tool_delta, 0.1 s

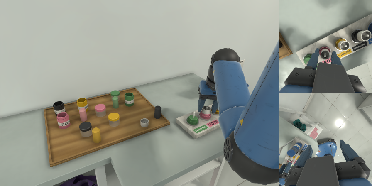R 664 270 692, 0 100 0, 97 0 -24, 94. L 268 410 584, 2 97 25, 99 1 -12, 42. Base. Camera 475, 0 51 86, 100 -1 0

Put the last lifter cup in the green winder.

R500500500 L501500491 B500500500
